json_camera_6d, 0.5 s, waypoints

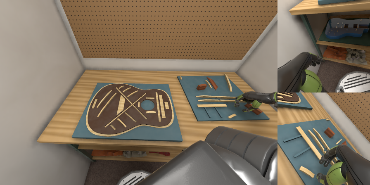R 587 86 594, 0 70 72, -39 -66 64, 23, tips 15 28 124, 24 66 126, 6 66 125, -10 40 66, -21 39 59. L -254 516 420, 37 57 74, 59 47 -66, 96, tips 15 12 123, 21 -106 124, 4 -106 125, -13 -107 122, -28 -104 102. Base. Head -29 46. Camera 1433, 0 -70 -72
{"right": {"position": [0.587, 0.086, 0.594], "rotation": [-0.920, 0.281, -0.274, -0.393, -0.658, 0.643], "gripper": 0.023, "thumb": [0.015, 0.028, 0.124], "index": [0.024, 0.066, 0.126], "middle": [0.006, 0.066, 0.125], "ring": [-0.010, 0.040, 0.066], "little": [-0.021, 0.039, 0.059]}, "left": {"position": [-0.254, 0.516, 0.420], "rotation": [0.721, -0.676, 0.155, 0.585, 0.473, -0.659], "gripper": 0.096, "thumb": [0.015, 0.012, 0.123], "index": [0.021, -0.106, 0.124], "middle": [0.004, -0.106, 0.125], "ring": [-0.013, -0.107, 0.122], "little": [-0.028, -0.104, 0.102]}, "base": [0.000, 0.000, 0.000], "head": [-0.500, 0.798]}

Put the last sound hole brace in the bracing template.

{"right": {"position": [0.586, 0.089, 0.598], "rotation": [-0.919, 0.285, -0.271, -0.393, -0.656, 0.645], "gripper": 0.023, "thumb": [0.015, 0.028, 0.124], "index": [0.024, 0.066, 0.126], "middle": [0.006, 0.066, 0.125], "ring": [-0.010, 0.040, 0.065], "little": [-0.021, 0.039, 0.059]}, "left": {"position": [-0.254, 0.516, 0.420], "rotation": [0.721, -0.676, 0.155, 0.585, 0.472, -0.659], "gripper": 0.096, "thumb": [0.015, 0.012, 0.123], "index": [0.021, -0.106, 0.124], "middle": [0.004, -0.106, 0.125], "ring": [-0.013, -0.107, 0.122], "little": [-0.028, -0.104, 0.102]}, "base": [0.000, 0.000, 0.000], "head": [-0.498, 0.797]}
